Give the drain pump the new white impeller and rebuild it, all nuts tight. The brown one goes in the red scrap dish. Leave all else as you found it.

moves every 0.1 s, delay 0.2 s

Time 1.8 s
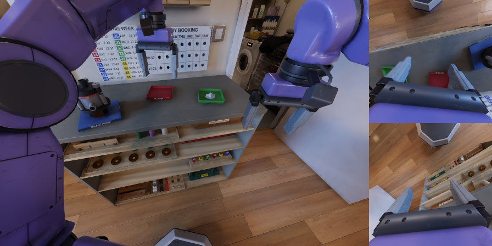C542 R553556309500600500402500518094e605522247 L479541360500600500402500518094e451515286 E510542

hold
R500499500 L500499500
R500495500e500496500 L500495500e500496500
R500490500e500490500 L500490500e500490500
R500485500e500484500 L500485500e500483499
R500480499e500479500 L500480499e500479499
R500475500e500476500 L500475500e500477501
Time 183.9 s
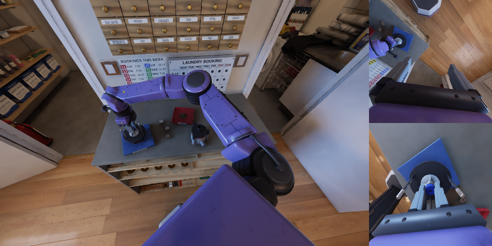C551 R431633352500600500508500600023e512560340 L389539300500600500423500436094e427513231 E460550

R500499500500574500500
R500499500500574500500
R501499500500574500500
R501500500500574500500
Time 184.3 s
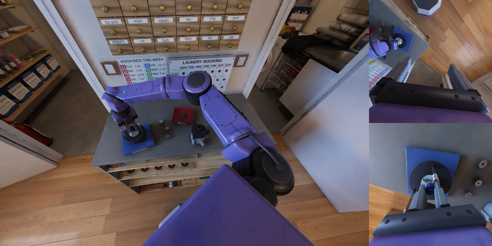C551 R431633352500600500583500556023e512561340 L389539300500600500423500436094e427513231 E460550

R501500500500574500500
R501500500500574500500
R501500500500574500500
R501500500500574500500
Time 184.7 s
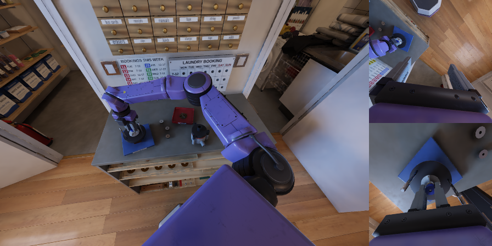C551 R431633352500600500596500471023e512562341 L389539300500600500423500436094e427513231 E460550

R501500500500575500500
R501500500500575500500
R501500500500570500500
R501500500500549500500
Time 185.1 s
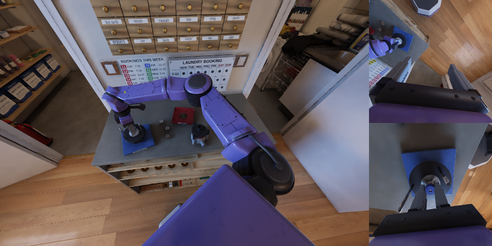C551 R431633352500600500537500407023e513563341 L389539300500600500423500436094e427513231 E460550

R501500500500521500514
R501499500500483500500
R500499499500452500500
R500500499500433500500
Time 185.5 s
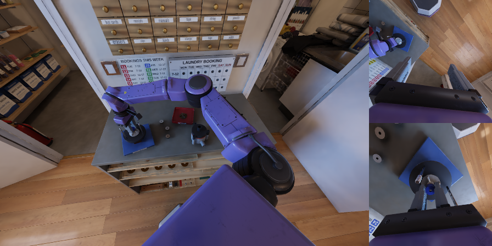C551 R431633352500600500474500404035e513564342 L389539300500600500423500436094e427513231 E460550

R499500499500427500500
R500500500500426500500
R500499500500426500500
R501500500500426500500
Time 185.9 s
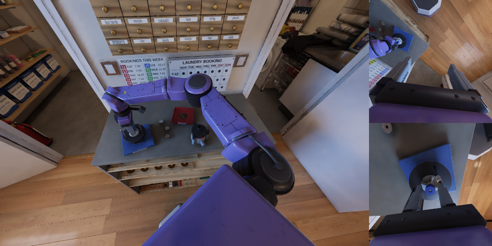C551 R431634352500600500538500408037e513563341 L389539300500600500423500436094e427513231 E460550

R500500500500426500500
R500500500500426500500
R500500500500426500500
R500500500500426500500
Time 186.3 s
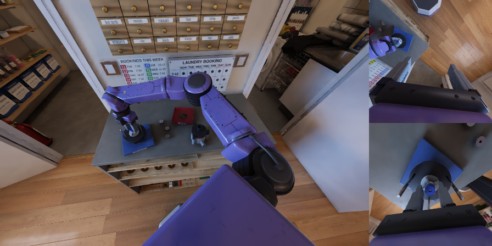C551 R431633352500600500596500472037e512562341 L389539300500600500423500436094e426513231 E460550

R500499500500426500500
R500499500500426500500
R500500500500426500500
R500500500500426500500
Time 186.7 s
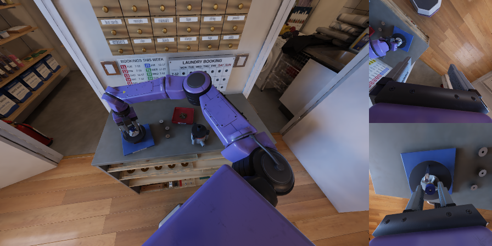C551 R431633352501600500582500557037e512561340 L389539300500600500423500436094e427513231 E460550

R500500500499426500500
R500500500499426500500
R500500500499426500500
R500500500500425501500
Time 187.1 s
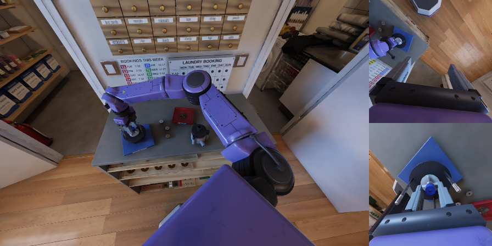C551 R431633352501600500507500600037e511560340 L389539300500600500423500436094e427513231 E460550

R500499500500426501500
R501500500500426500500
R500500500500426500500
R500500500500426500500
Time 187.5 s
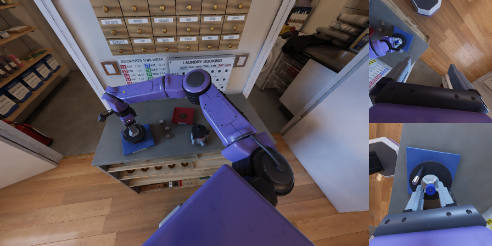C551 R431633352500600500427500568037e512559340 L389539300500600500423500436094e427513231 E460550

R500500500500430500500
R500500500500451500500
R500500499500474500500
hold
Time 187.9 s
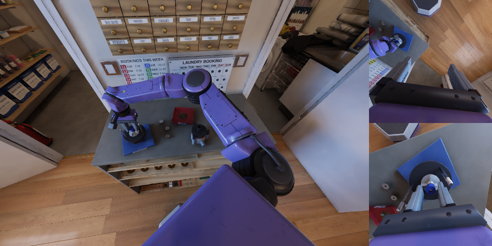C551 R431633352500600500401500487037e512559340 L389539300500600500423500436094e427513231 E460550

hold
hold
R500500501500525500462
R500500501500550500500
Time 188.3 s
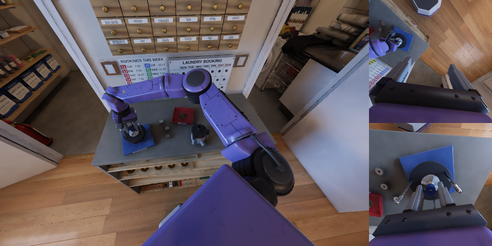C551 R431633352500600500407500464037e511558340 L389539300500600500423500436094e427513231 E460550

R500500501500570500500
R501500501500574500500
R501500501500574500500
R501500500500574500500
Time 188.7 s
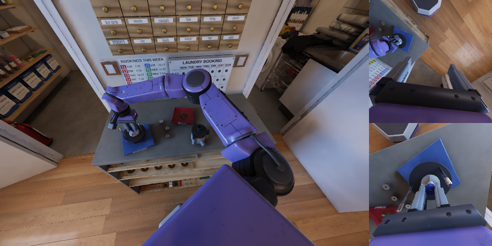C550 R431633352500600500400500509024e511559340 L389539300500600500423500436094e427513231 E460550

R501500500500574500500
R501500500500574500500
R501500500500574500500
R501500500500574500500
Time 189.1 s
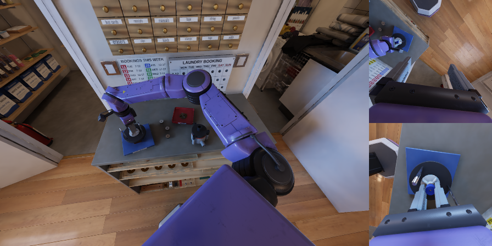C551 R431633352500600500445500583024e512559340 L389539300500600500423500436094e427513231 E460550

R501500500500575500500
R501500500500575500500
R501500500500574500500
R501500500500574500500
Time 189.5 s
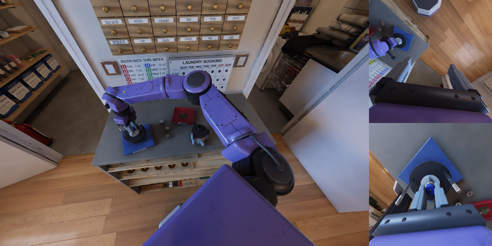C551 R431633352500600500530500595024e512560340 L389539300500600500423500436094e427513231 E460550

R501500500500574500500
R501500500500574500500
R501500500500574500500
R501500500500574500500
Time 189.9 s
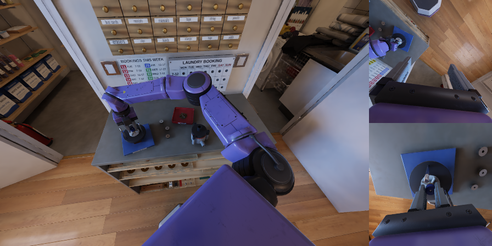C551 R431634352500600500593500536024e512561341 L389539300500600500423500436094e427513231 E460550

R500500500500574500500
R500500500500574500500
R500500500500574500500
R500500500500575500500e501500500
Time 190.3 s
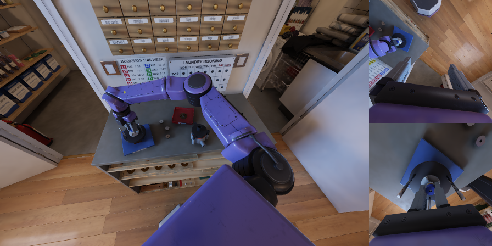C551 R431634352500600500587500450024e512562341 L389539300500600500423500436094e427513231 E460550

R500500500500575500500
R500500500500570500500
R500500500500549500500
R500500500500521500514
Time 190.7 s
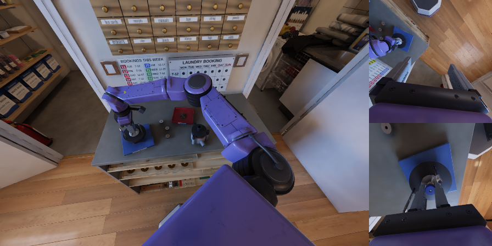C551 R431633352500600500515500401024e512563341 L389539300500600500423500436094e426513231 E460550

R500500500500483500500
R500500500500452500500
R500500500500433500500
R500500500500427500500
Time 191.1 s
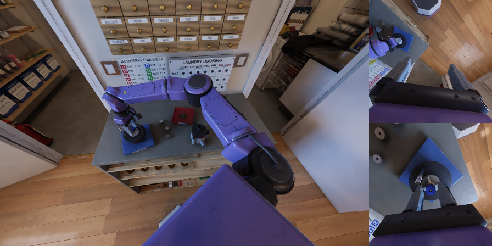C551 R431633352500600500479500402038e513563341 L389539300500600500423500436094e426513231 E460550

R500500500500426500500
R500499500500426500500
R500499500500426500500
R500500500500426500500
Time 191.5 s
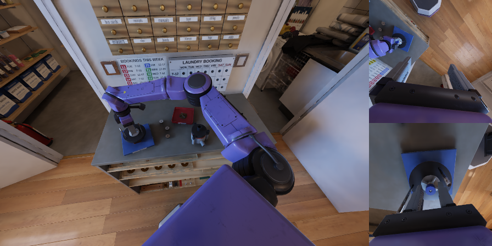C551 R431633352500600500558500418038e512562341 L389539300500600500423500436094e426513231 E460550

R500500500500425500500
R500500499500425500500
R500499499500426501500
R500500500500426500500
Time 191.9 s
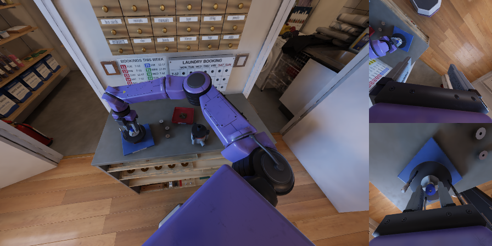C551 R431633352500600500600500494038e512561340 L389539300500600500423500436094e426513231 E460550

R501500500500426500500
R500500500500426500500
R500500500500426500500
R500500500500426500500
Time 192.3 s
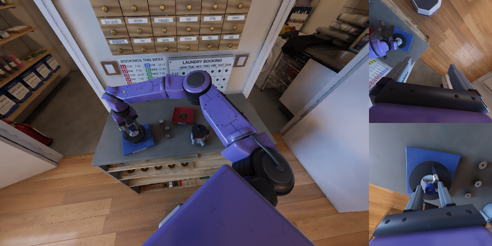C551 R431633352500600500567500574038e511560340 L389539300500600500423500436094e426513231 E460550

R500500500500426500500
R500500500500426500500
R500500500500426500500
R500500500500426500500
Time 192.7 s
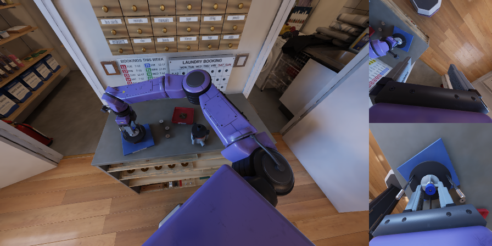C551 R431633352500600500485500599038e511559340 L389539300500600500423500436094e426513231 E460550

R500499500500426500500
R500499500500425500500
R500500500500425500500
R501500500500426499500
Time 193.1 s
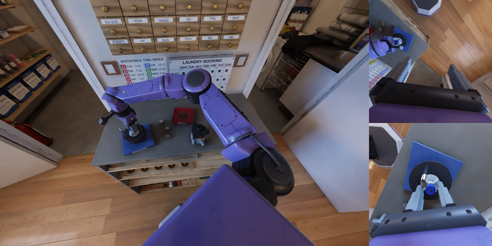C551 R431633352500600501413500550038e511559340 L389539300500600500423500436094e426513231 E460550

R501500500500426499500
R500500500500430499500
R500500500500451500500
R500500500500475500500
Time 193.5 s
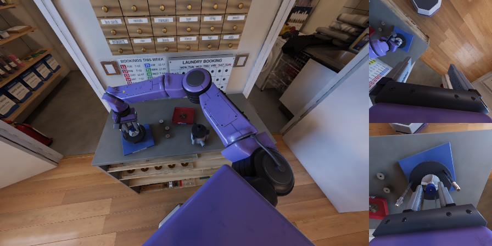C551 R431633352500600501407500464038e511558340 L389539300500600500423500436094e426513231 E460550

hold
hold
hold
R500500499500525500462
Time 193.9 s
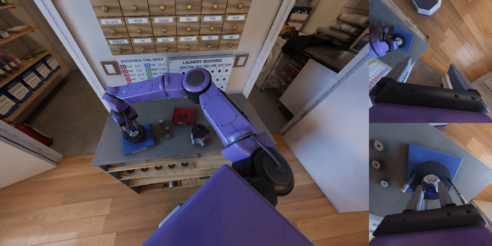C551 R431633352500600500431500427038e511558340 L389539300500600500423500436094e426513231 E460550

R500500499500550500500
R500500499500569500500
R500500500500573500500
R500500500500574500500
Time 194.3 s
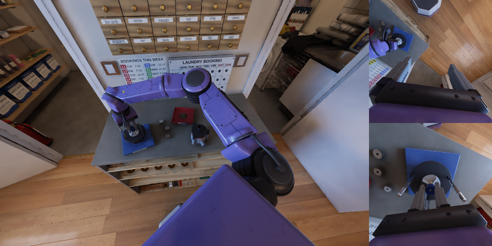C551 R431633352500600500416500446023e511558340 L389539300500600500423500436094e427513231 E460550

R500500500500574500500
R500500500500574500500
R500500500500574500500
R500500500500574500500
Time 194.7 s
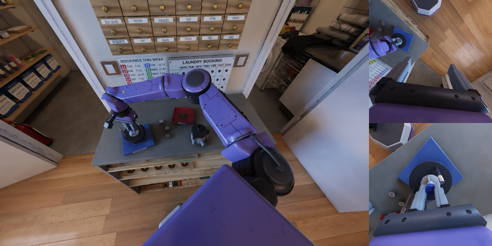C551 R431633352500600500405500531023e511559340 L389539300500600500423500436094e426513231 E460550

R500500500500574500500
R500500500500574500500
R500500500500575500500
R500500500500575500500
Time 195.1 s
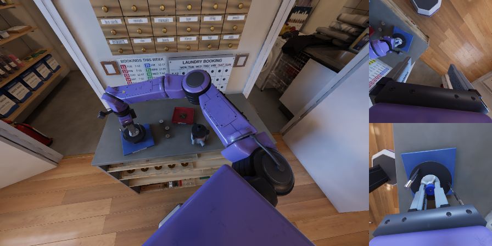C551 R430633352500600500464500593023e511559340 L389539300500600500423500436094e426513231 E460550

R500500500500575500500
R500500500500575500500
R500500499500575500500
R501500499500575500500
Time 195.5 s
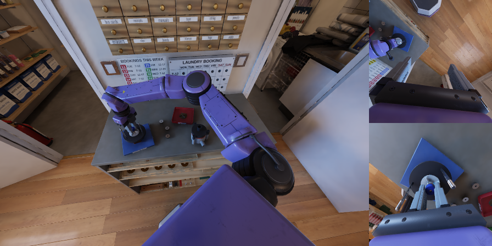C551 R430634352500600500549500587024e512560340 L389539300500600500423500436094e426513231 E460550

R500500499500574500500
R500500499500575500500
R500500500500576500500
R500500500500576500500
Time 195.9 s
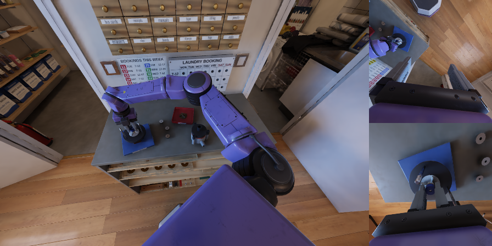C551 R431634352500600500599500516024e512561341 L389539300500600500423500436094e426513231 E460550

R500500501500575500500
R500500500500575500500
R501500500500572500500
R500500500500551500500
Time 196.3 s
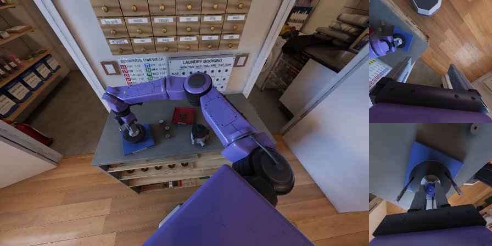C551 R430634352500600500575500434025e512562341 L389539300500600500423500436094e427513231 E460550

R500500500500527500500
hold
hold
hold
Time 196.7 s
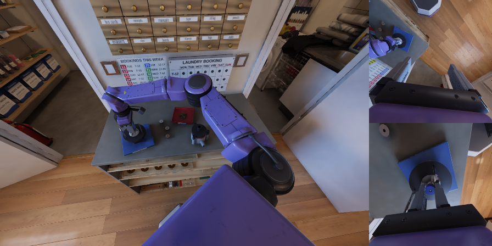C551 R430634352500600500519500402023e513563341 L389539300500600500423500436094e426513231 E460550

R500500500500501500515
hold
hold
hold
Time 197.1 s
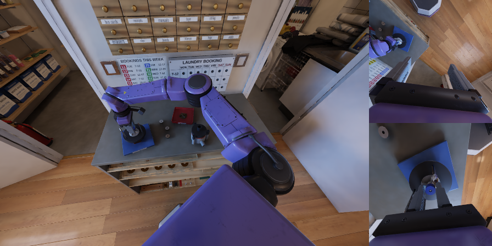C551 R430634352500600500518500402038e512563341 L389539300500600500423500436094e426513231 E460550

R500499500
R500493500
R500485500
R500473499
R500464499
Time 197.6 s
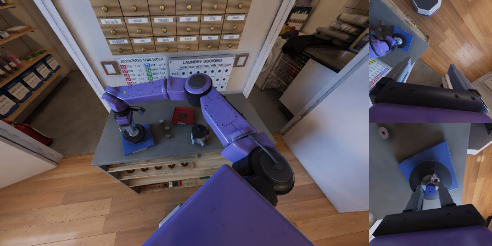C551 R430633352500600500517500401038e513563341 L389539300500600500423500436094e426513231 E460550

R500455499
R503451500500498500540
R518455500500489500540
R536465501500479500540
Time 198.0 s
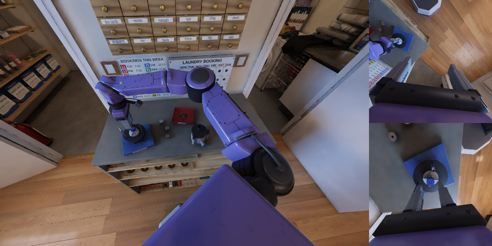C551 R430620352500600500517500401038e513558340 L389539300500600500423500436094e426513231 E460550

R554479502499470500523
R564490503499467499500
R568499503499467499500
R569504502500467499500
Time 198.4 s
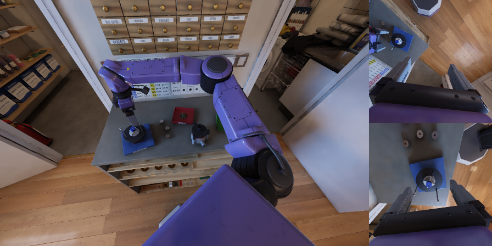C550 R443608352499600500541501409094e524550342 L389539300500600500423500436094e427513231 E460550

R568508501500467499500
R568509501500466499500
R568511502500467499500
R568513503500467499500
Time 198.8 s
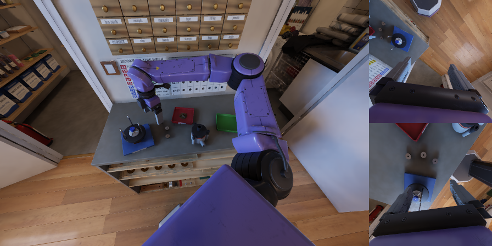C551 R466609353499600500573501432094e547549345 L389539300500600500423500436094e426513231 E460550

R568515502499467499500
R567517502499466499500
R566519502500466499500
R564521501500467499500
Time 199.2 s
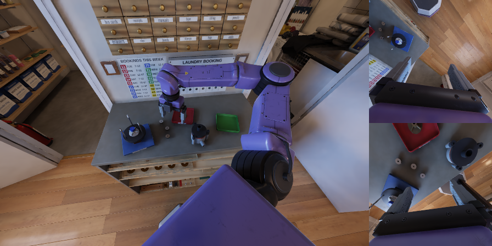C551 R490613354499600500594501466094e570554341 L389539300500600500423500436094e426513231 E460550

R560524501500467499500
R553526501500467499500
R541527501500466499500
R528526500500468499500
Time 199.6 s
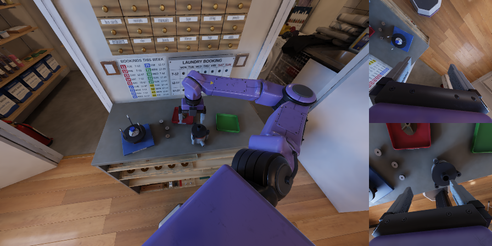C551 R511621354499600500600501505094e590567332 L389539300500600500423500436094e426513231 E460550

R515518500500478499500
R506510500500489499500
hold
hold
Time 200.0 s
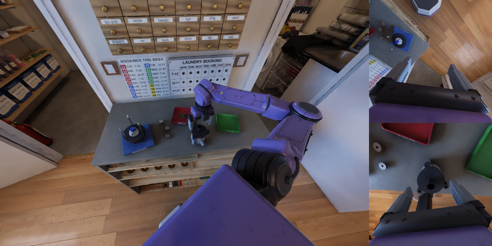C551 R521628354499600500592501538094e599578324 L389539300500600500423500436094e426513231 E460550

hold
R501508500
R500518500
R500529500500501500500
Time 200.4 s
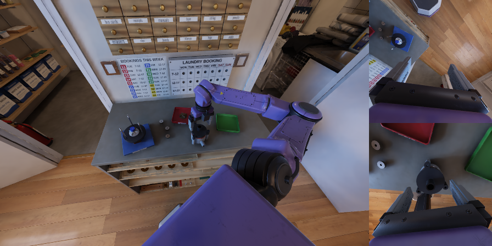C551 R521629354500600500592500539094e599579324 L389539300500600500423500436094e426513231 E460550

R500533500
R500535500
R500533499
R500528499
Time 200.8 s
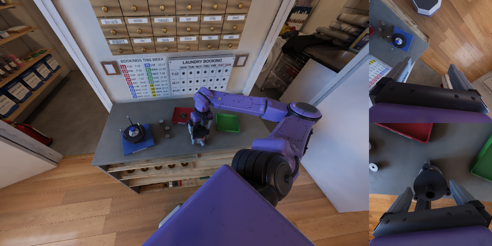C551 R521639354500600499592500538094e599579324 L389539300500600500423500436094e426513231 E460550

R500523499
R500516500
R500512500
hold
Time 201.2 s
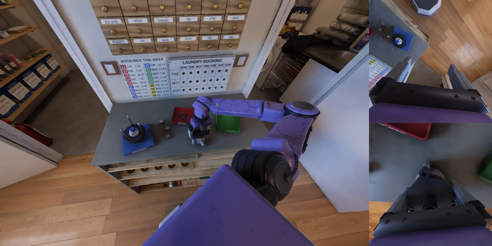C551 R521648354500600499592500538094e598579325 L389539300500600500423500436094e426513231 E460550

hold
hold
R500500500500500500460
R500500500500500500460
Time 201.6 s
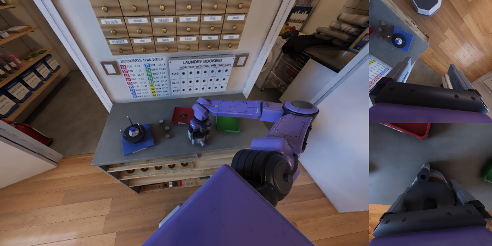C551 R521651354500600500592500538094e598578325 L389539300500600500423500436094e426513231 E460550

R500500500500500500460
R500500500500500500490
R500499500500500500490
R500495500500500500490
R499489500
R498477500
R495466499
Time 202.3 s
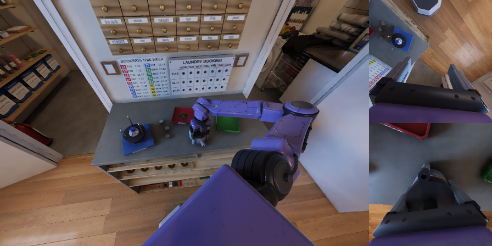C551 R521650354500600499592500538084e598578325 L389539300500600500423500436094e426513231 E460550

R488453499
R479447499
R468445499
R460449499
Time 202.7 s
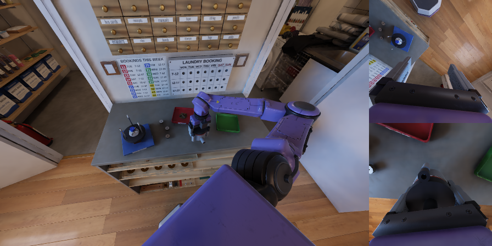C551 R520640354500600500592500538084e598578325 L389539300500600500423500436094e426513231 E460550

R452454499
R447459498
R443464498
R441468498
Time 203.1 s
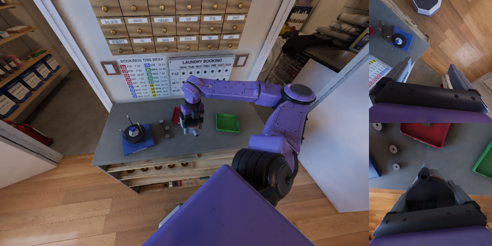C551 R507623354500600499592500538084e588565333 L389539300500600500423500436094e426513231 E460550

R439472498
R437476498
R436480498
R435483498
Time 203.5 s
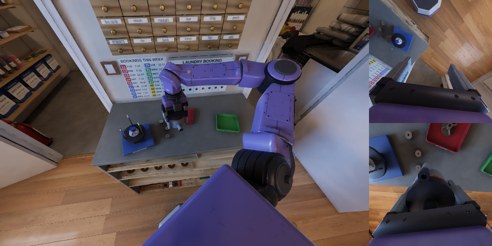C551 R487611353501600499592500538084e569550340 L389539300500600500423500436094e426513231 E460550

R434486498
R434489498
R433493498
R434497499
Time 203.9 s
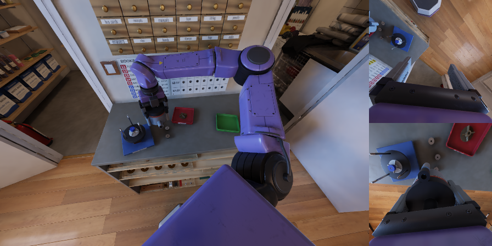C551 R465605353501600499592500538084e547543342 L389539300500600500423500436094e427513231 E460550

R439503499
R446508499
R461513500
R474515501
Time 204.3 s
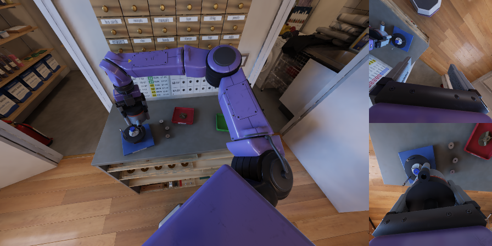C551 R442603352501600499592500538084e525543339 L389539300500600500423500436094e427513231 E460550

R488512502
hold
hold
hold
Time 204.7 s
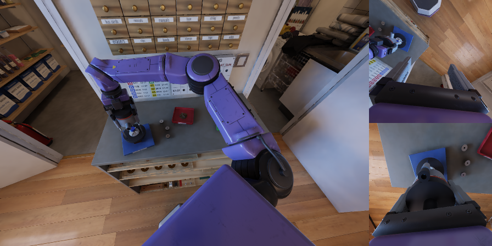C551 R431608352500600499592500538084e513547337 L389539300500600500423500436094e427513231 E460550

hold
R500500499
R500502500
R501506500
